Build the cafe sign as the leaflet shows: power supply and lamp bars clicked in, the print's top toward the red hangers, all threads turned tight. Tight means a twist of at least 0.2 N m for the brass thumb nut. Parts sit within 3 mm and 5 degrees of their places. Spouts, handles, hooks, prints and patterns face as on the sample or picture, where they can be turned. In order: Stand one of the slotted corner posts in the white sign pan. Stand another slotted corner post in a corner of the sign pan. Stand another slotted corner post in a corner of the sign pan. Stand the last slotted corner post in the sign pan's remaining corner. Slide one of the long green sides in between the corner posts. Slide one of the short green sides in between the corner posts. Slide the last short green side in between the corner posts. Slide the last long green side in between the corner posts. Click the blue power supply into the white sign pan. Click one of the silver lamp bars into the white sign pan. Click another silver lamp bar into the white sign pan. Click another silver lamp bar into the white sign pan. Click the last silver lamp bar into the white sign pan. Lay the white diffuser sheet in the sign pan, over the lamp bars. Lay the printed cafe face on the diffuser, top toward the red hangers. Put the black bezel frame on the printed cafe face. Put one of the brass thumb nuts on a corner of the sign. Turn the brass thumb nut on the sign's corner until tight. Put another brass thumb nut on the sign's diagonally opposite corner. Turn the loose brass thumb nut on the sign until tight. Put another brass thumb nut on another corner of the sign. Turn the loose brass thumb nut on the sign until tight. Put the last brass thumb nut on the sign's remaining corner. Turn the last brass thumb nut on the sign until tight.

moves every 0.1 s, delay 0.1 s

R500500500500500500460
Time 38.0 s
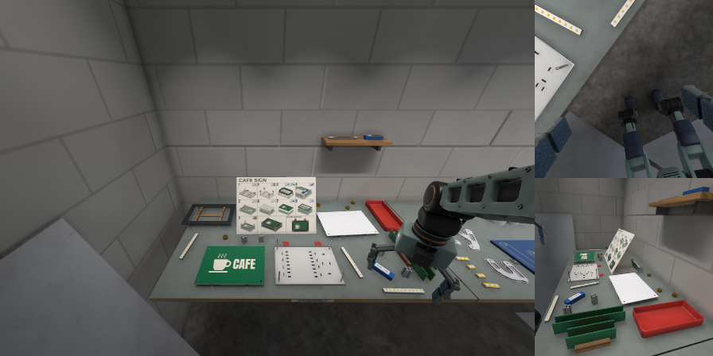C529 R590623322500600501580500440138e555512253 E537529

R503498502500499500460
R508495506500498500460
R518498514500497500460
R529506522500495500460
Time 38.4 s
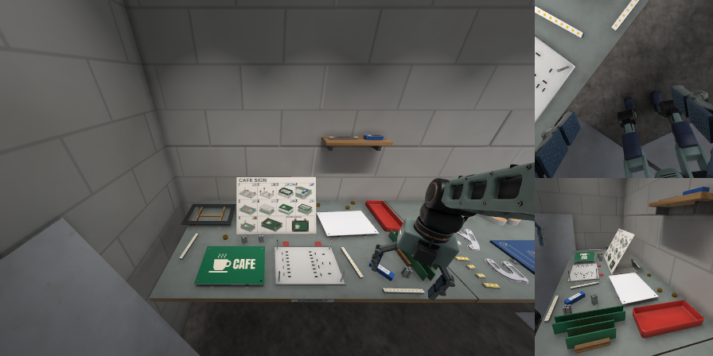C529 R592622324500600501581500442113e556512254 E537529

R537514528500492500460
R541520531500491500460
R541523532500492500467
R541526531501492499500
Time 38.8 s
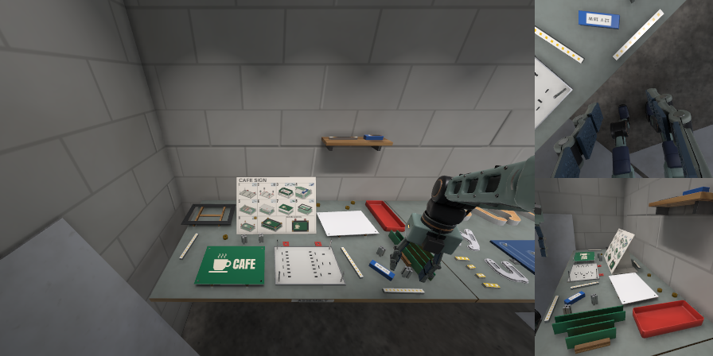C529 R608628337499600500587500452055e566520267 E537529

R541527531501491499500
R540528530501492499500
R539530530501492499500
R537532529501492499500
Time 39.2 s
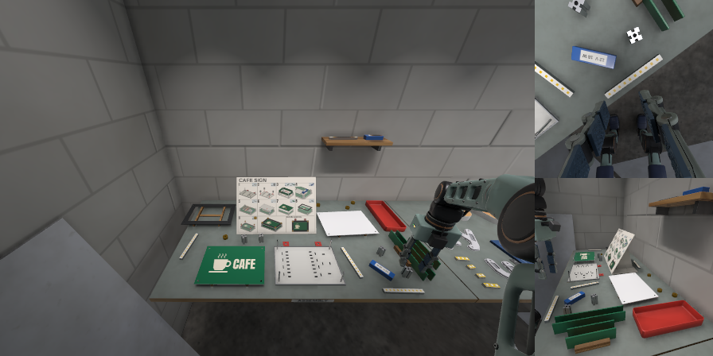C529 R625640350499600499593500462044e579535281 E537529

R535532527501493499500
R531533524501494499500
R522527517502495499500
R512520510
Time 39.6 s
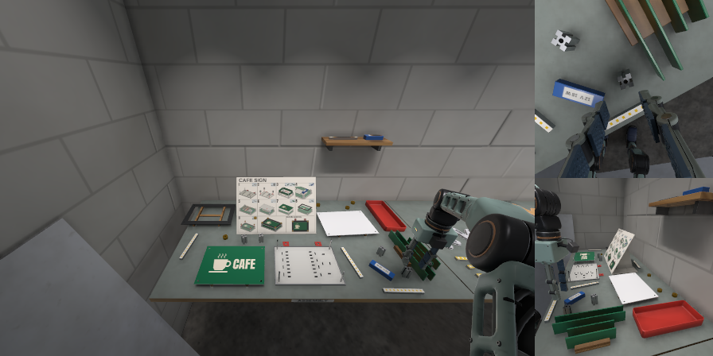C529 R639654361500600499596500472044e590556292 E537529

R505510505501499499500
hold
hold
R500500500
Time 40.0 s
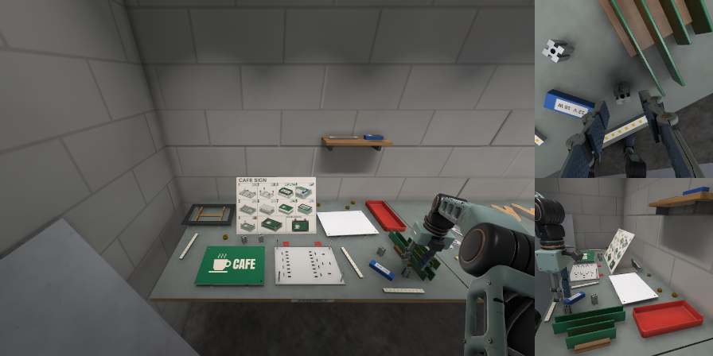C529 R641658363500600500596500474044e593562294 E537529

hold
R500504501
R500509502500499500500
R499515503
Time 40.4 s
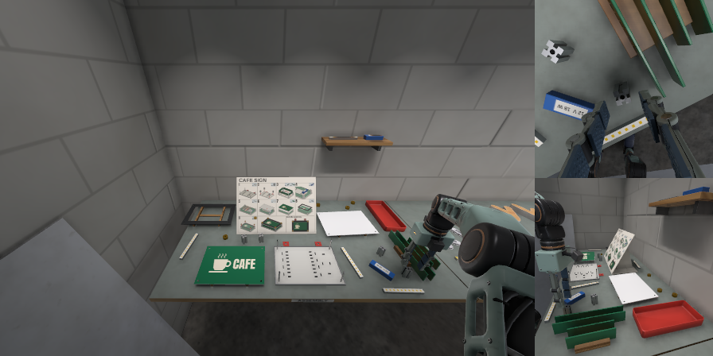C529 R641659363500600501597500474044e593562294 E537529

R499519502
R500518501
R500515500
R500509499
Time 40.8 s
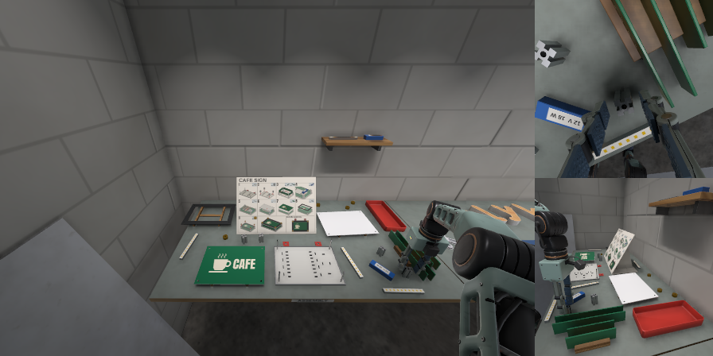C529 R641666364500600500597500475044e594567295 E537529

R500503500
hold
R500500500500500500460
R500500500500500500460
R500500500500500500460
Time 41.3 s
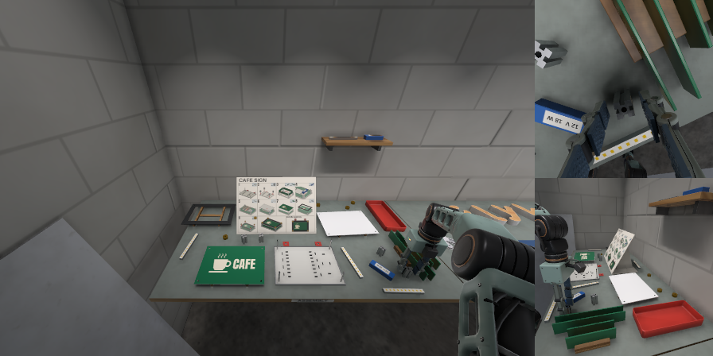C529 R641668364500600500597500475044e594568296 E537529

R500500500500500500462
hold
hold
hold
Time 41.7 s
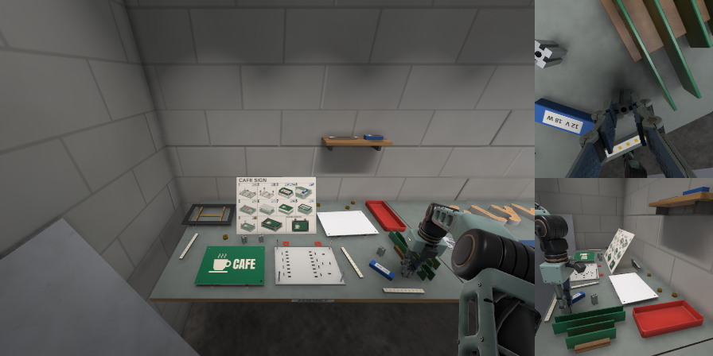C529 R641668364500600500597500475021e594568296 E537529

hold
hold
hold
R497493500
R492485500
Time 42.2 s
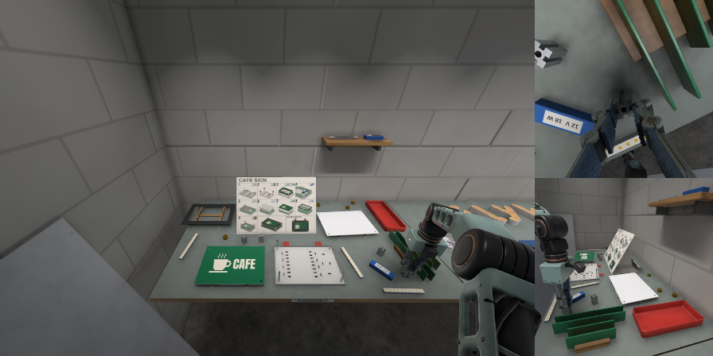C529 R641668364500600500597500475021e594568296 E537529

R478477499500499500500
R463475498500498500500
R452476498500497500500
R447480497499497501500
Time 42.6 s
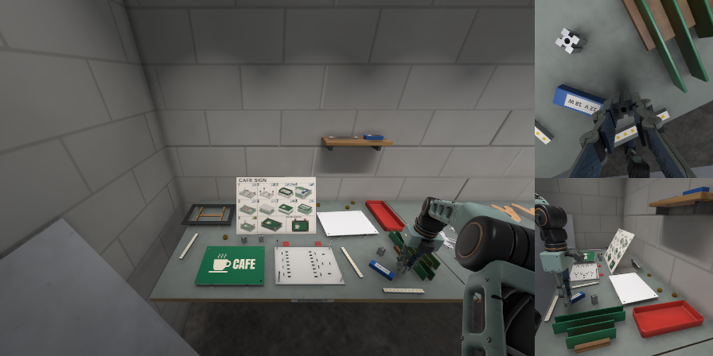C529 R632660363501600501597500476021e588557294 E537529

R445485497499497501500
R445487497499497501500
R444488497500496501500
R444489497500496500500
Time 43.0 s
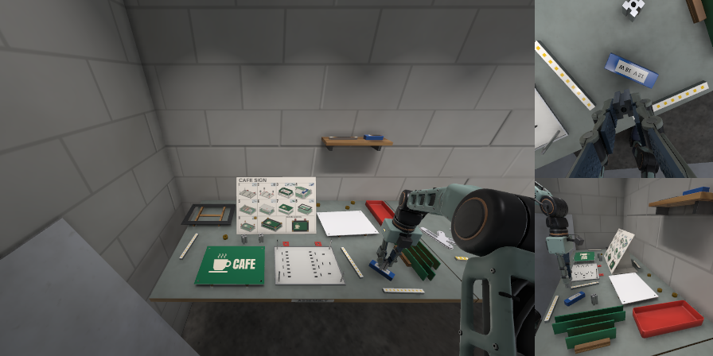C529 R609652361500600501598500480021e576542290 E537529

R445491497499497500500
R443492498499497501500
R444493498500497501500
R444493497500497501500
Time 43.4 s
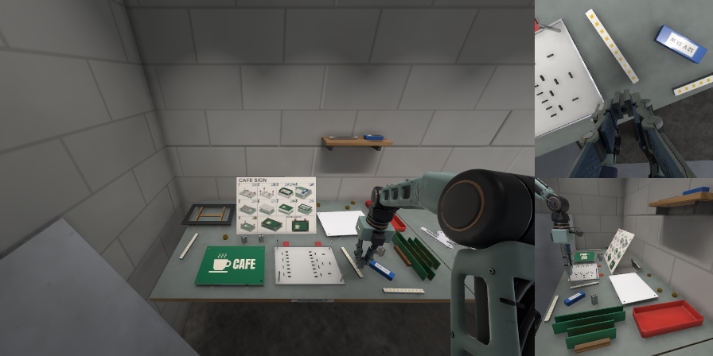C529 R584648360500600501599500485021e565533287 E537529

R445494497499497500500
R444495497499497500500
R443496497500497501500
R444497497500497501500
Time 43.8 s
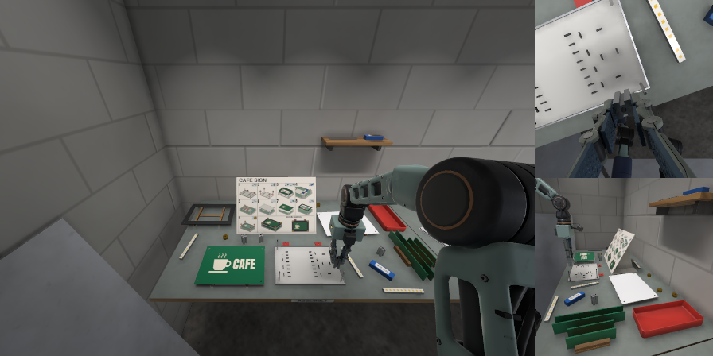C529 R560646358501600500599500490021e554529285 E537529

R444498498500497500500
R444499497500497500500
R444500497500497501500
R444502497500497501500
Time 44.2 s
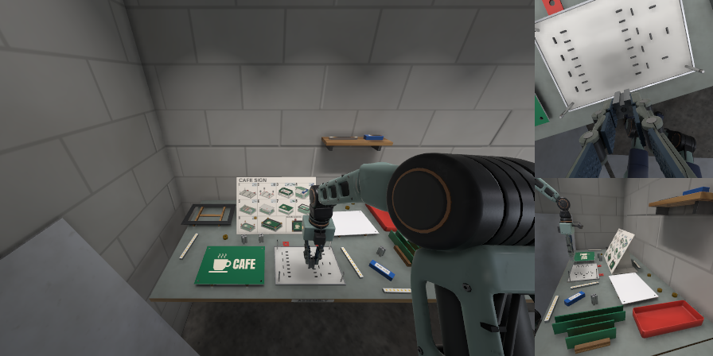C529 R536645357500600501600500494021e544527284 E537529

R449505498500497501500
R456507498500497500500
R469508498
R483508499500499501500
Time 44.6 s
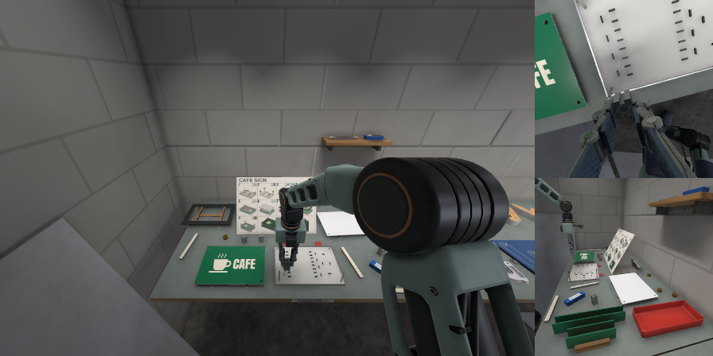C529 R514647356500600500600500499021e535529286 E537529

R494505500
hold
hold
R500502499502500499500
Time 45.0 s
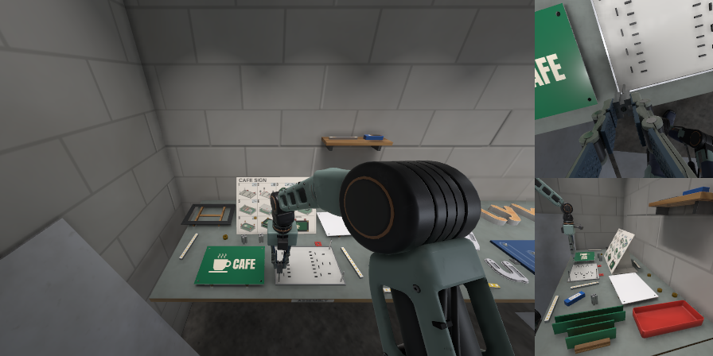C529 R509649355499600500600501500021e533530287 E537529

R500504499504500499500
R500506499
R500506500
R500507500
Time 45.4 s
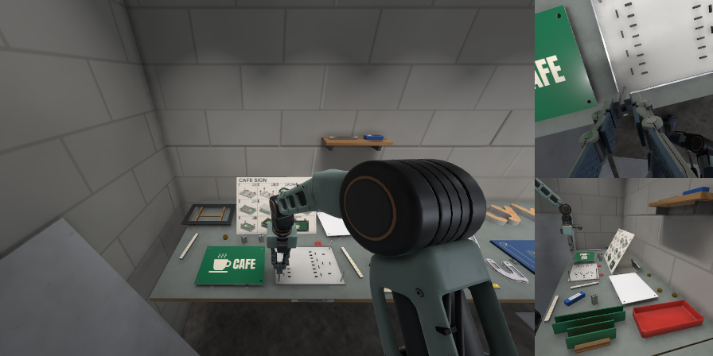C529 R509651355500600504600500500021e533529286 E537529

R500505500
R500503500
hold
hold
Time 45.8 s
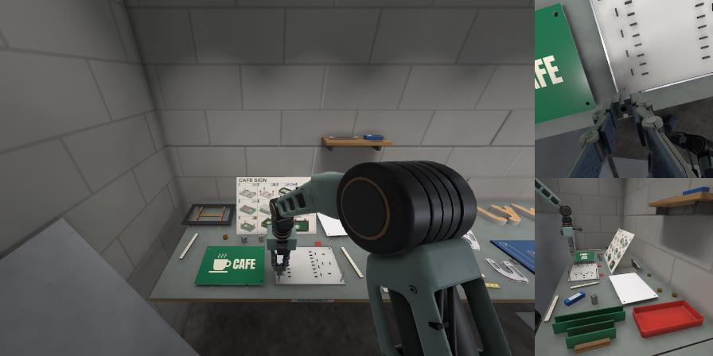C529 R509653355500600504600500500021e533530287 E537529

hold
R500502500
R500505500
R501509500
R500512500
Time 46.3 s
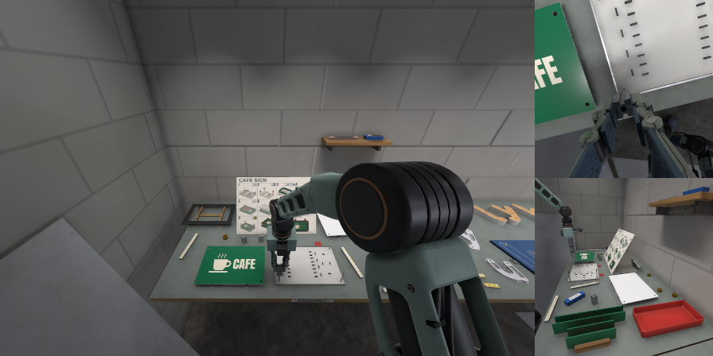C529 R509654355500600504600500500021e532531287 E537529

R500513500501500500500
R500512500
R500512500
R500513500
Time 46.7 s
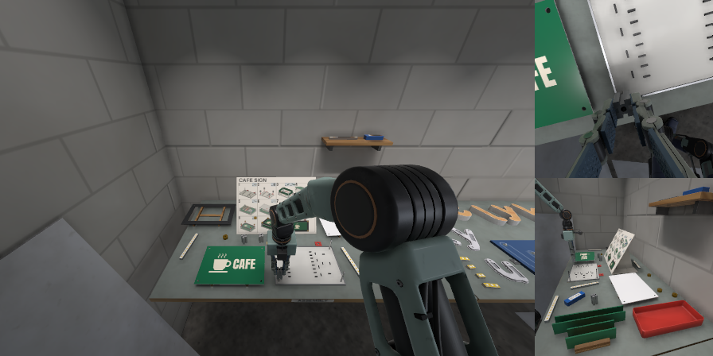C529 R509659355500600505600500500021e532533289 E537529

R500513500
R500511500
R500509500
R500507500
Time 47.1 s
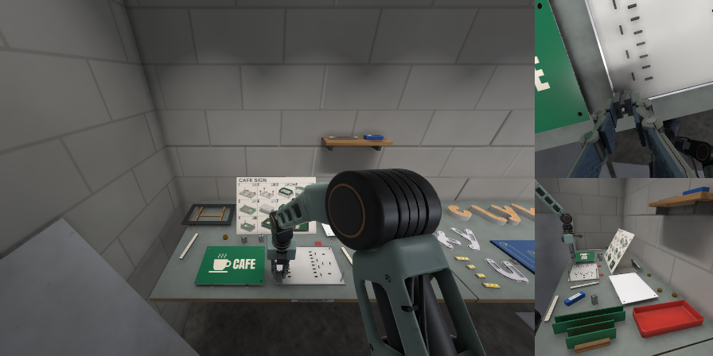C529 R509665355500600505600500500021e531535292 E537529

R500504500
hold
hold
R500501500500500500511
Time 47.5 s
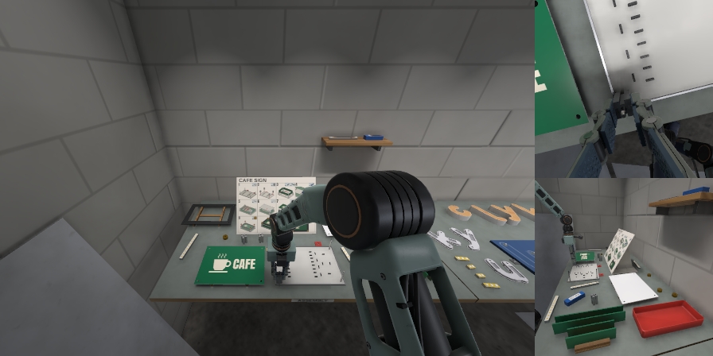C529 R509666355500600505600500500021e531536293 E537529

hold
hold
hold
hold
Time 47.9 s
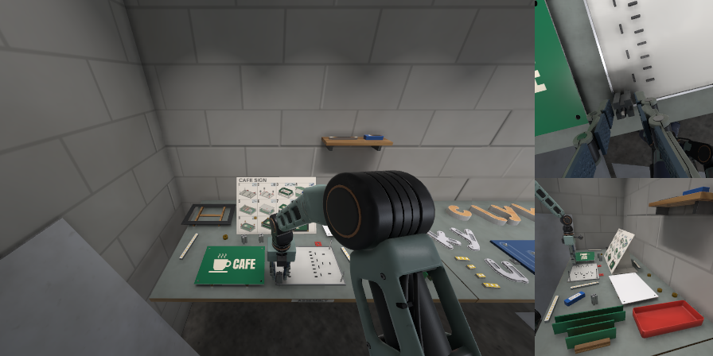C529 R509667355500600505600500500032e531536293 E537529

hold
R500494500499500499513
R501487500
R505476501500501500500
R511469501500503501500
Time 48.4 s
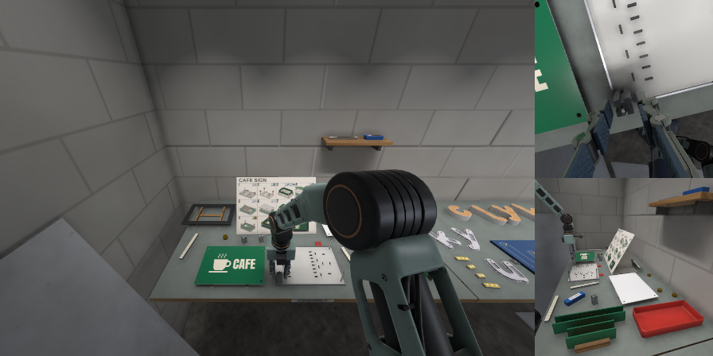C529 R509664355501600504600499500039e531535292 E537529

R518470502500505500500
R521477502500506500500
R518487502499505500500
R513494501499504500500
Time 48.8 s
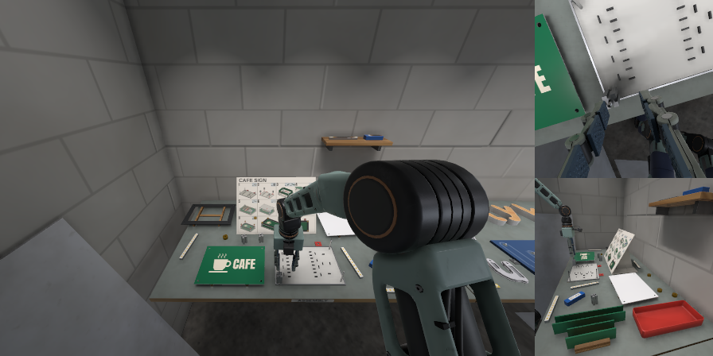C529 R516652356501600505600500493045e535529286 E537529

R507498501
hold
R500500500
hold
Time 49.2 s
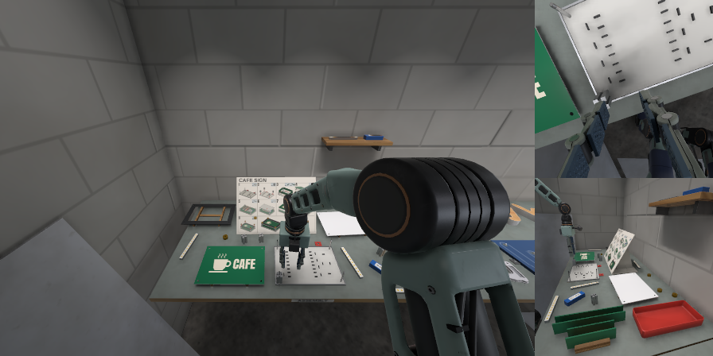C529 R520650356501600504599500490045e537528285 E537529

hold
B504501507
B510503518
B517505532
B523507543
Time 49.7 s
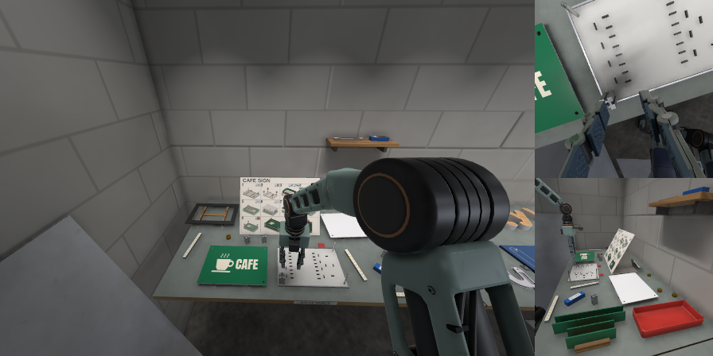C529 R520650356501600504599500490045e537528285 E537529

B528508554
B533510563
B537512570
B539513574
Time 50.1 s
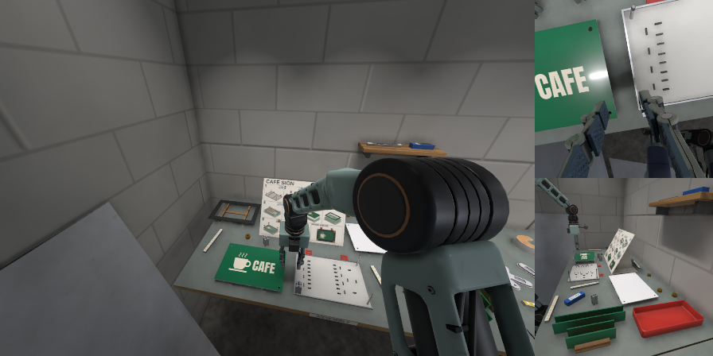C529 R519650356501600504599500490045e537528284 E537529

B539513575
B539513576
B538512573
B535511567
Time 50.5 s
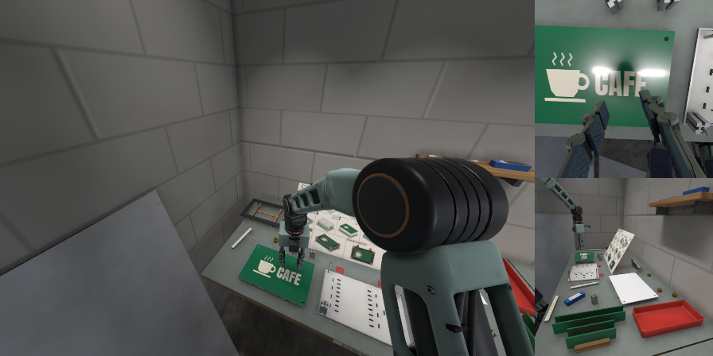C529 R519650356501600504599500490045e537528283 E537529

B532510561
B527508551
B521506540
B514504528
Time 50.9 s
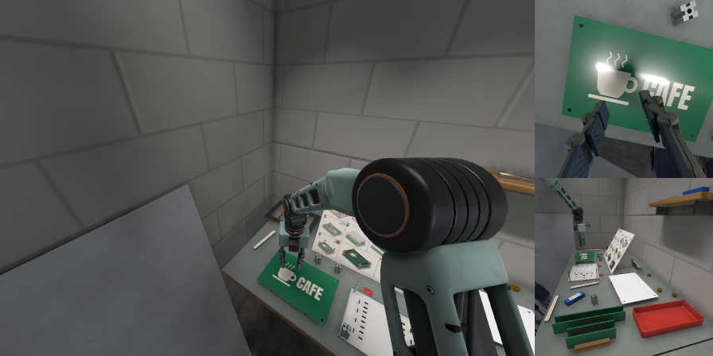C529 R519650356501600503599499490045e537528284 E537529

B507502515
hold
hold
hold
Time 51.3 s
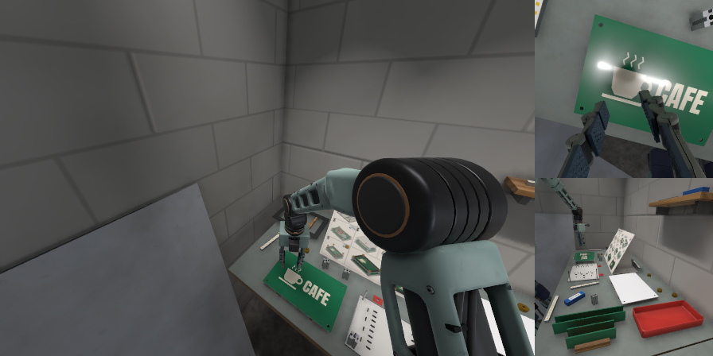C529 R520650356501600504599500490045e536528286 E537529

hold
hold
R507500501500502500500
R516499501500504500500
R530499502500508500500
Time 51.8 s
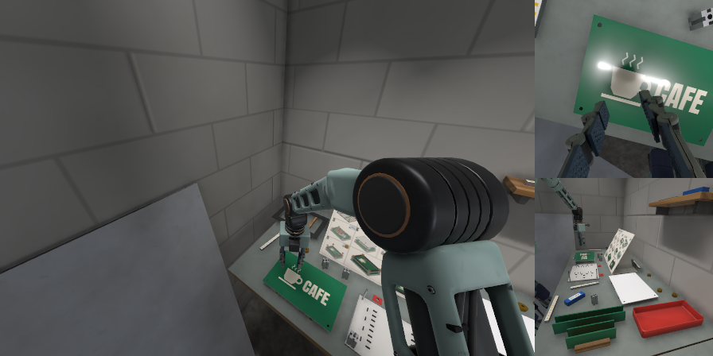C529 R521650356501600504599500489045e537528285 E537529

R543499504499512500500
R551500504499514501500
R552500504499514501500
R553501504499514500500
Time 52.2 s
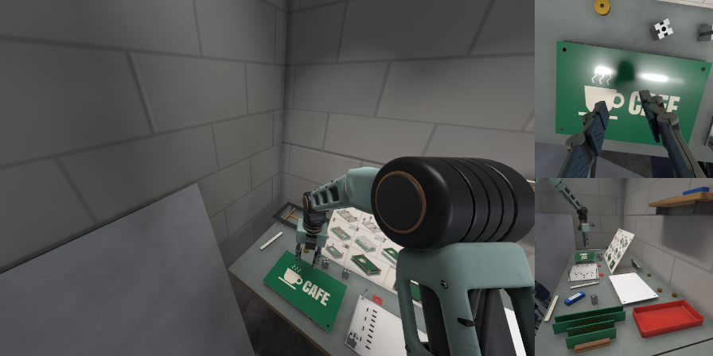C529 R537650358501600503596500473045e543528286 E537529

R553503505499514500500
R553505505500514500500
R552506504500514500500
R547509503500513500500
